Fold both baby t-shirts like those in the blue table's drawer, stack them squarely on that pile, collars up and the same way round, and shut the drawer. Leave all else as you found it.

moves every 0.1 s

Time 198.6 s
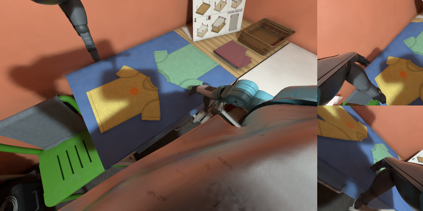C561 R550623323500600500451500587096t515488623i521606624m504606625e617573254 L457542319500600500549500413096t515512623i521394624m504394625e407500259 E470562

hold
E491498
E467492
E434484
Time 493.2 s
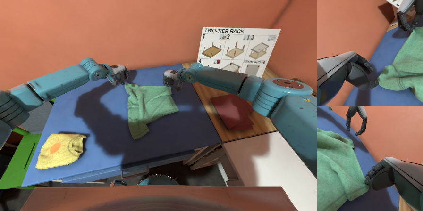C554 R514622376487598516436480574000t515544622i522552625m505552624e581559299 L451613378507598518462519409028t515475625i521432626m504431626e397560289 E500555

R501496497500488500500 L517486484496497501500t500502500i500497500m500498500
R501496497500488500500 L531493472497497501500
R501496496500488500500 L539497465497496501500
R502497497500488501500 L541498464497496501500
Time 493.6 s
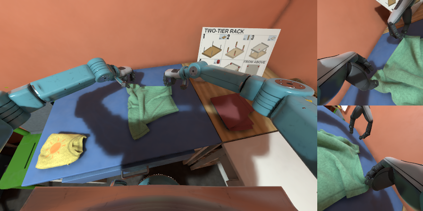C554 R514620375485598514426479564000t515544622i522552625m505552624e581559299 L461610368505599514466515407032t515476625i521429626m504429626e397560289 E500555

R502498497500488500500 L541498465497496501500e512506506
R501497497500489500500 L540498465497496501500
R501497497500489500500 L540497465497495501500
R501497497500489500500m500490495 L540498464497495501500
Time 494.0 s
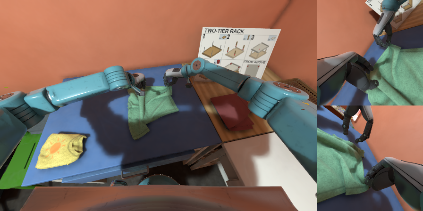C554 R514619374482598510416479549000t515544622i522552625m505552624e580562299 L480609352503599510473511404032t515476625i521429626m504429626e403564292 E500555

R502497497500489500500 L540498464497496501500
R501497497500489500500 L540499466497496501500t501502500i500499500m500499500
R501498498500492500500 L543505476498496501500e539508512
R501499499500495500500 L547511487499495500500e546509511
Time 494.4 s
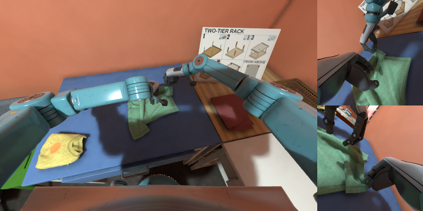C554 R515618373480598508410479538000t514544622i522552625m504552624e577562299 L497610340501600507479508403034t515478625i521428626m504428626e417568296 E500555

L549514493500494500500e550510508
R500499500500498499500 L549514493501494500500
R499499499500498499500 L549514493501495500500
R500499499500497500500 L545513493501495500500
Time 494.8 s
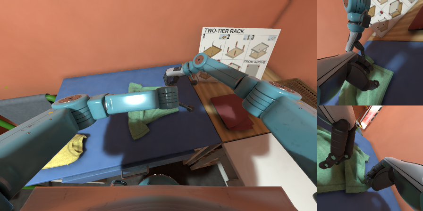C554 R515618372481598508409480535000t514544622i522552625m504552624e576562300 L515615337501600508486508401035t515478625i521428626m504428626e438572298 E500555

L529509495
L511503498
R499500500
hold
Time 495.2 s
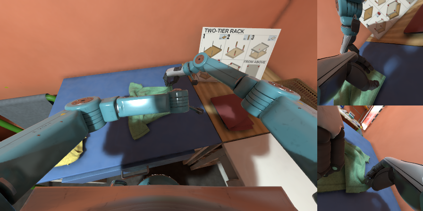C554 R515617372480598507408479534000t514544622i522552625m504552624e576562300 L522617336501600509489509401035t515478625i521428626m504428626e446574296 E500555

hold
hold
hold
L502513500501494500500t500499500i500501500m500501500
L504524499502489500500e515509492
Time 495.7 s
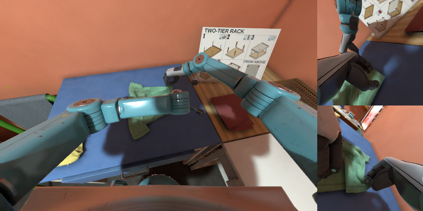C554 R515617372481598507408479534000t514544622i522552625m504552624e576562300 L522619336500600509492509401035t515478625i521428626m504428626e447574296 E500555

L504524498501491500500
L501515500
L500512500
L500510501t500498500i500502500m500502500
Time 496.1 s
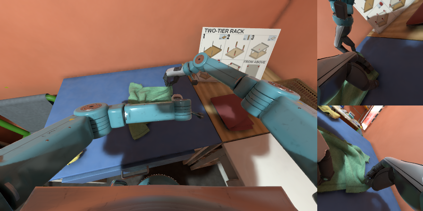C554 R515617372481598507408479534000t514544622i522552625m504552624e576562300 L523627336500600510500510400033t516477625i521429626m504429626e451577293 E500555

L500506501t500496499i500505499m500502499
L499504503t501490498i500508498m500504499
L499504505t502482496i500512497m500506498
L499504506501500500500t502479495i499511497m500506498
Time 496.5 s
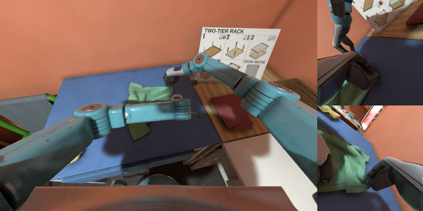C554 R515617372480598507408479534000t514544622i522552625m504552624e576562300 L523628337500600510499510400020t515471623i521438624m504433624e451578293 E500555

L499503505t502475491i499514495m500508497
L500501503t502480492i499513495m500508498
L500500503t502484493i500512496m500507499
L500500503t502485494
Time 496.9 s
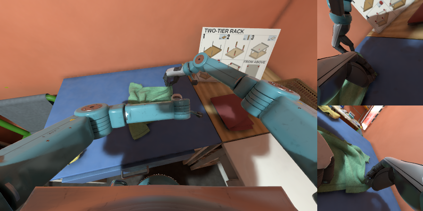C554 R515617372480598507408479534000t514544622i522552625m504552624e576562300 L523629338500599511499511401000t517457620i521444623m504443622e451578293 E500555

L500500503t501488495i500511496
Lt500492498i499508498m500501501
Lt500497500i499506499m500499502
Lt500495499i499507499m500500501
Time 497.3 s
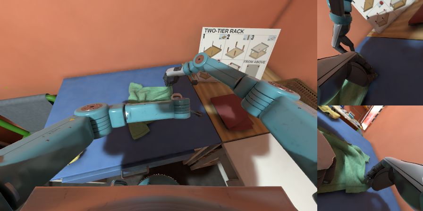C554 R515617372480598507408479534000t514544622i522552625m504552624e576562300 L523628339500599511499511401000t516458622i521444624m504444623e451577293 E500555

Lt502483493i499515495m500505499
Lt503475487i499519491m500508496
Lt503474487i499520491m500508497
hold
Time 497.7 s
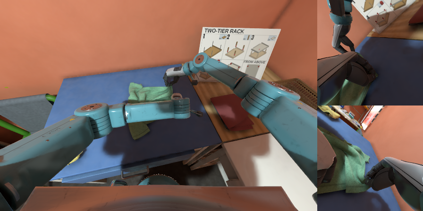C554 R515617372480598507408479534000t514544622i522552625m504552624e576562300 L523628339500599511499511401000t516457622i522446624m504447623e451577293 E500555

Lt503474487m501506498
L500499498500501500500t503473486i497521490m501507497
L498488490501506500500
L495476483502512500500
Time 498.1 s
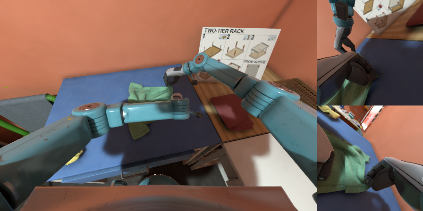C554 R515618372480598507408479534000t514544622i522552625m504552624e576562300 L523625336501599512494512401000t516457622i522447625m504448623e449577294 E500555

L494468479502515500500t504472486m500508497e473489510
L494469480502515500500
L497480487501510500500t504472485i497520490
L499492495t504472485m501509496
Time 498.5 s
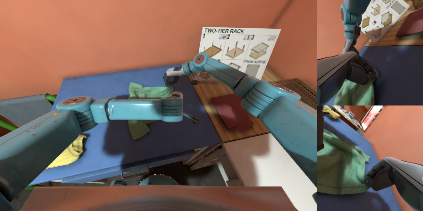C554 R515617372480598507408479534000t514544622i522552625m504552624e576562300 L521615330503599514478515404000t515456622i522449624m503448624e440573297 E500555

Li497519491
Lt505472485i498520490
hold
Lt505471485
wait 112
R492486497500501500500 L494488493499505500500
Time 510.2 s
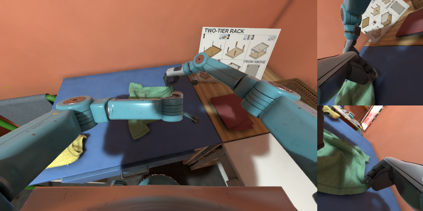C554 R515617372480598507408479534000t514544622i522552625m504552624e576562300 L521615330503599514477514404000t514456623i521449624m502448624e440573297 E500555

R483472493500502500500e511484503 L488475487499510501500
R478465491500502500500e511479504 L484469484499512501500
R479466491500502500500 L484470483498512501500
R479466492500502500500 L485471484498512501500
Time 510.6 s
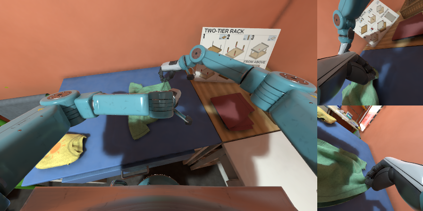C554 R508607370481598508409479536000t514544622i522552625m504552624e580555301 L516605325504599512465513407000t514456623i521449624m502448624e431569299 E500555

R479465493500502500500 L484469485498512500500e477481504
R476465492500502501500 L479467486498513500500
R473464492500501502500 L475465488499515500500
R471465492500500502500 L472464489500515501500
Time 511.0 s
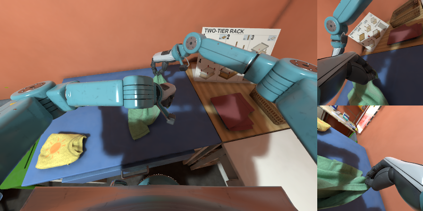C554 R497591366480598509411478539000t514544622i522552625m504552624e579547303 L507590318506599509446511417000t514456623i521450624m502448624e419561300 E500555

R471464492500499502500e487479506 L471464490500515501500t506471484
R471464492501499502500 L471464490499515500500m503510495
R471464492501500502500 L471464490499515500500i498520490
R471464492501500502500 L471464490499515500500
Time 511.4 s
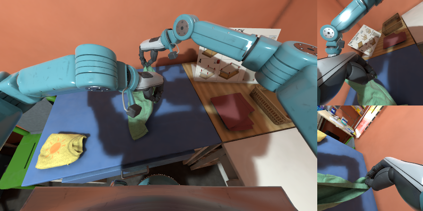C554 R487578363478597509411476538000t514544622i522552625m504552624e573539306 L497577314507599508431511428000t514456623i521450624m504447625e404552296 E500555

R471463492501500502500 L472463490500515500500
R471463492501500502500 L471463491500514499500
R471463492501500503500 L470463492501513498500
R471463492501500503500e481478499 L470463493501512497500
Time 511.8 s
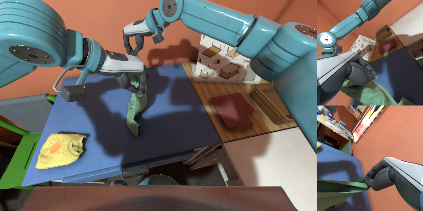C554 R473560360475596511412473538000t514544622i522552625m504552624e565531307 L483560310510599507417513446000t515456623i522450625m506447625e390543289 E500555

R472462492501500503500 L471462493501512497500
R472462492502500503500 L471462493501512497500
R471463492502500503500 L470462493501512497500
R471463492501500503500 L470462493501512497500
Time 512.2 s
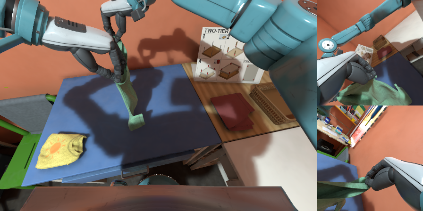C554 R461545357471595513413468538000t514544622i522552625m504552624e555522306 L471545307516598507409518461000t513453622i522450625m506449624e381538280 E500555

R473465493501500503500e476476492 L472465493501512497500t506474486
R483478495e484480494 L482478496500508498500
R494491499 L493491499
Lt506476486
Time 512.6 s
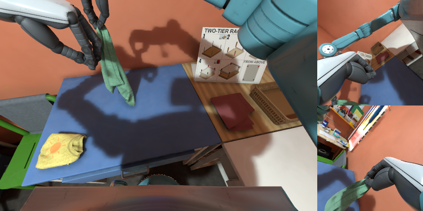C554 R453535355469594513414466537000t514544622i522552625m504552624e549515304 L464535305520598506406521472000t513452621i521452624m506447625e378537277 E500555

Lm499511494
hold
hold
Lt505484491i499512494m501507497
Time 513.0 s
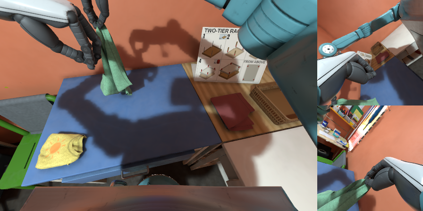C554 R453535355469594513414466537000t514544622i522552625m504552624e549515304 L464535305520598506406521472000t512451621i521453624m503448624e378536277 E500555

Lt504491495i500507497m501504498
Lt504498499i503502500m501501500
R497498499 L497499499t504506501i505496502m500499500
R480485496e476487491 L480486496e490493486
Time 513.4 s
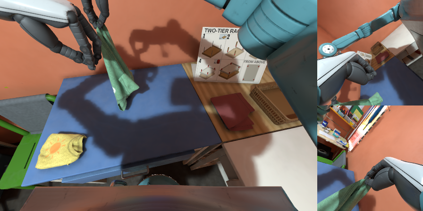C554 R453535355469594513414466537000t514544622i522552625m504552624e548515303 L463535304520598506406521472000t512453621i523452625m503447625e378536276 E500555

R461471492e449479481 L461472492
R481485495 L481485495
R523514503 L524514504t502492497i499506498m501504499
R558534515 L558534514t503479491i498514493m501508496
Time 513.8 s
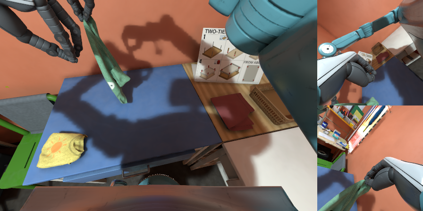C554 R449531354469594514413466537000t514544622i522552625m504552624e544512302 L459531304520598506406521472000t513457621i523450625m503447625e378535275 E500555

R563536516 L561535515t500509502i500498501m501500501
R521513503 L520512503t500508503i498495502m500500501
R473484492e474489495 L473484493
R444466487e441478485 L444467488m500501500
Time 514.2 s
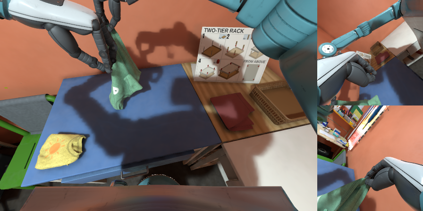C554 R457536356468594513414465537000t514544622i522552625m504552624e552515304 L468536306519598506406520472000t513460623i523449626m503448626e380536279 E500555

R442466487 L442466487t501501501i499500500m500501500
R480487495 L480487495t501500501
R526516505 L526515505t501499501
R557533515 L556533513t501498501m501501500
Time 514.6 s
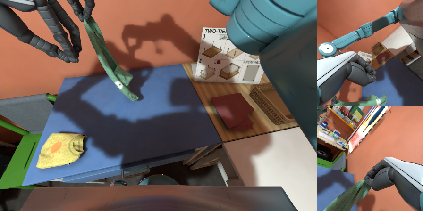C554 R449531354469594514414466537000t514544622i522552625m504552624e544512302 L459531304520598506406521472000t514461624i522449626m503449626e377535275 E500555

R560536515 L559535514t501496500i499501499e525510533
R521513503 L520513504t502494498i498505498m501503498
R487493495 L487492496t503482492i498513494m500507496
R480488494 L480488495t502484494i499512495m500506497
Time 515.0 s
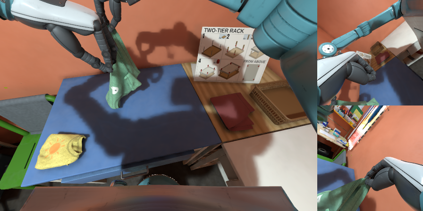C554 R459537356468594513414465537000t514544622i522552625m504552624e555516304 L469537306519598506406520472000t514458623i521450625m504451625e381536280 E500555

Lt502493498i499506498m500502499
R503500502 Lt501501500i499501500m500499501
hold
Li500502499
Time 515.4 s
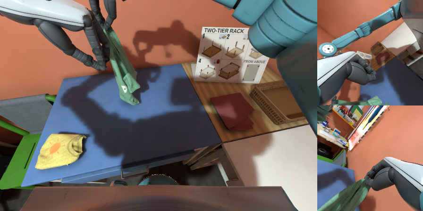C554 R458536356469594513414466537000t514544622i522552625m504552624e553515304 L468536306520598506406520472000t514459624i521449626m504450625e380536279 E500555

Lm500501499
hold
hold
hold
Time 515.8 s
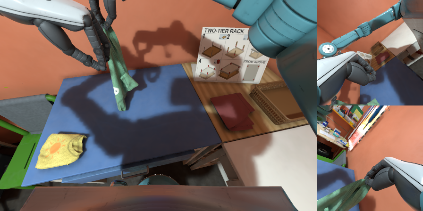C554 R458536355469594513414466537000t514544622i522552625m504552624e553515304 L468536306520598506406521472000t514459624i522450625m504451625e380536279 E500555

hold
hold
hold
Lt501498499
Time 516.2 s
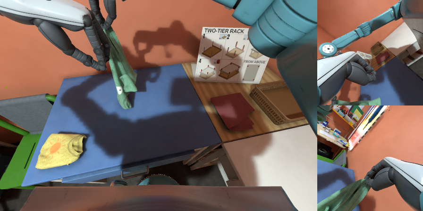C554 R458536356469594513414466537000t514544622i522552625m504552624e553515304 L468536306520598506406521472000t514459624i522450625m504451625e380536279 E500555

hold
Lt501497500i499503499
hold
hold
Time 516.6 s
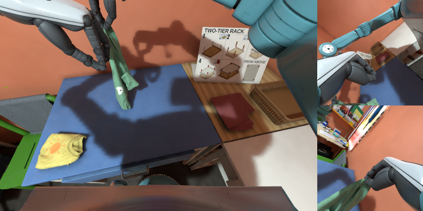C554 R458536356469594513414466537000t514544622i522552625m504552624e553515304 L468536306520598506406521472000t514459624i521450625m504451625e380536279 E500555

hold
hold
hold
Lt501498499i500502499
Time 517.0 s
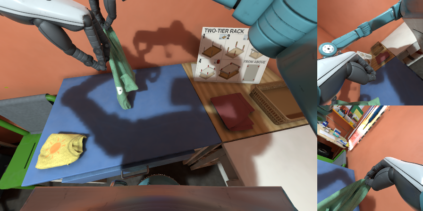C554 R458536356469594513414466537000t514544622i522552625m504552624e553515304 L468536306520598506406521472000t514459624i521449625m504451625e380536279 E500555

hold
hold
hold
hold
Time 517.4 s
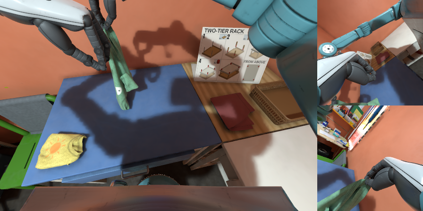C554 R458536356469594513414466537000t514544622i522552625m504552624e553515304 L468536306520598506406521472000t514459624i521449625m504451625e380536279 E500555

hold
hold
hold
hold
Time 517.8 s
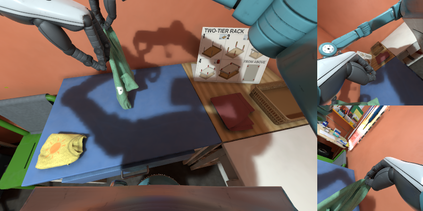C554 R458536356469594513414466537000t514544622i522552625m504552624e553515304 L468536306520598506406521472000t514459624i521449625m504451625e380536279 E500555

hold
hold
hold
hold
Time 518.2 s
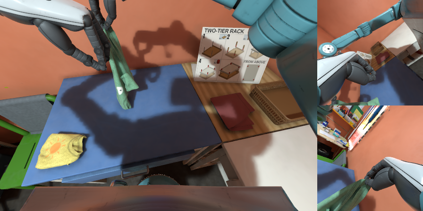C554 R458536356469594513414466537000t514544622i522552625m504552624e553515304 L468536306520598506406521472000t514459624i521449625m504451625e380536279 E500555

hold
Li499503499
hold
hold
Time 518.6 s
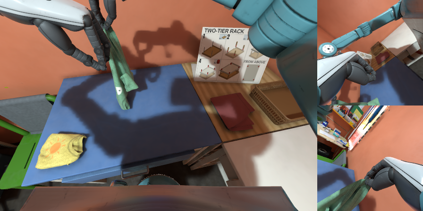C554 R458536356469594513414466537000t514544622i522552625m504552624e553515304 L468536306520598506406521472000t514459624i521449625m504451625e380536279 E500555

Li500503499
hold
hold
hold
hold
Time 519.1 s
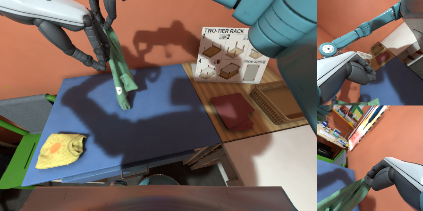C554 R458536356469594513414466537000t514544622i522552625m504552624e553515304 L468536306520598506406521472000t514459624i521450625m504451625e380536279 E500555

hold
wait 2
Li500502499
hold
hold
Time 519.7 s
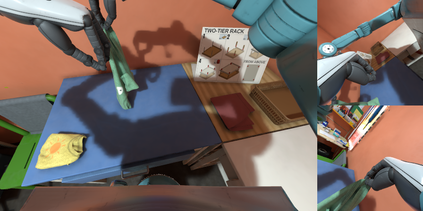C554 R458536356469594513414466537000t514544622i522552625m504552624e553515304 L468536306520598506406521472000t514459624i522449625m504451625e380536279 E500555

hold
R502497501500507500500 L491508498
R504495503500513500500 L482515495t501499499i500501500m500499500
R504493503500517500500 L477519494t500504500i500495501m500494501
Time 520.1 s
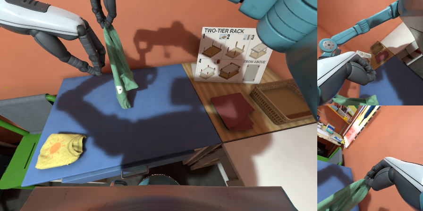C554 R459535356470594517419466547000t514544622i522552625m504552624e555512303 L463540305520598506406521472000t514459623i522449625m504450625e377538275 E500555

R504493503500517500500 L477520494t500503500
R505493504500517500500 L477520495t501508501i500489501m500490500
R505494503500517500500 L477519494t501502501i499497500m500496500
R504494503500517500500e494476488 L477519494t501506500i499494499m500493500
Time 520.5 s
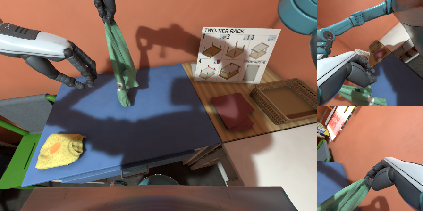C554 R461533358475594524433466566000t515544622i522552625m504552624e555503300 L454548302520598506406521472008t515465624i521441626m504441625e370540261 E500555

R503494503500517500500e492479488 L477519494t500502500i500499499m500498500
R504493504500517500500 L477519495t500507500i500493500m501493500
R504494504500518500500e489491493 L479519496t500511500i500489500m501489500
R504496503500518500500e488496496 L486520499500499500500t500514500i500486500m500486500
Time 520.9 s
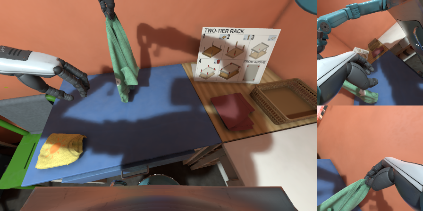C554 R463530360482594529451466580000t515544622i522552625m504552624e551496296 L445556300520598506406521472027t515474624i521432625m504431625e365536246 E500555

R504498501500519500500e487499498 L494520502500498499500
R504498500501519500500e485501499 L498519504500498499500
R504498500501520500500e483502498 L499519504500498499500
R503499501500520499500e480506498 L499519505501497499500
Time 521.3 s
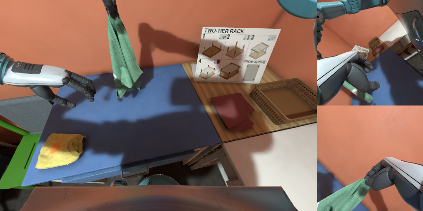C554 R465529360490594533475465590000t515544622i522552625m504552624e545497295 L444564302521597507408522469042t515482624i521424625m504424625e364535241 E500555

R503499501500519499500i497478489 L499519505501497498500
R503499500500519500500e478508498 L499519504501498498500
R504499501500520500500 L499519504500498499500
R504500502500520500500e473511496 L498519505501497499500
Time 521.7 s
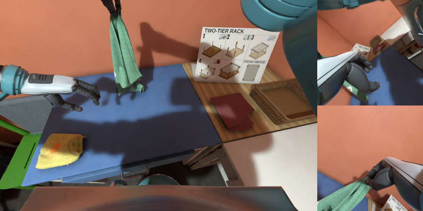C554 R467529361500594534501466594000t514544622i521552625m504552624e536500294 L444572304523597508409525466042t515482624i521424625m504424625e364535240 E500555

R503499501500518499500 L499518505501497499500
R502500500500511499500 L499511502
L500504501
R501499500500501500500
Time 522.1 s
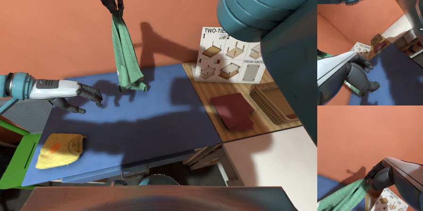C554 R468529361505594534513466593000t515544622i521553625m504552624e529502292 L443576305524597509410526464043t515482624i521424625m504424625e364535239 E500555

R500499500
hold
hold
hold
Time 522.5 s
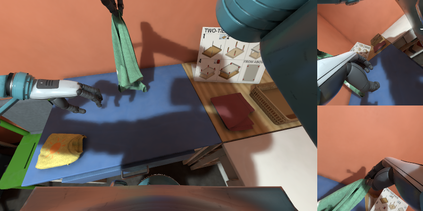C554 R468529361505594534514466593000t515544622i521553625m504552624e529502292 L443576305524597509410525464043t515482624i521424625m504424625e364535239 E500555

hold
hold
hold
hold
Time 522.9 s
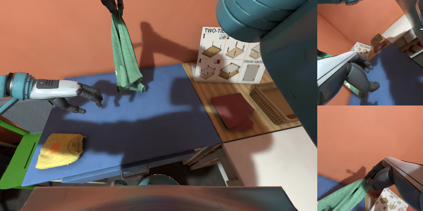C554 R468529361505594534514466593000t515544622i521553625m504552624e529502292 L443576305524597509410525464043t515482624i521424625m504424625e364535239 E500555

hold
hold
hold
hold
hold
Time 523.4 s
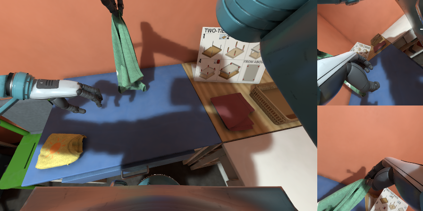C554 R468529361505594534514466593000t515544622i521553625m504552624e529502292 L443576305524597509410525464043t515482624i521424625m504424625e364535239 E500555

L518501513499498500500t500498500i500502500m500502500
L537502527499495501500t500495500i500505500m500505500
L547502536499493502500i500505500e522544565
L547501536500493503500t500499500i500501500m501500500
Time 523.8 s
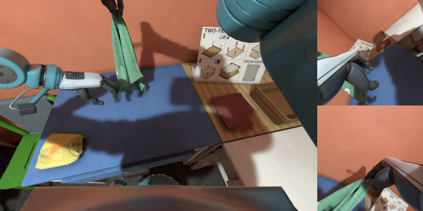C554 R468529361505594533514466593000t515544622i521553625m504552624e529502292 L458577315521597509412523458034t515478624i521429625m504428625e369548256 E500555

L548500534500493503500t501492499i500505499m500502499
L546501533500492502500t500499500i500502500m500502500
L539502529502490503500t500498500i500502500m500501500
L531502523504487505500t500490497i500508498m500504499
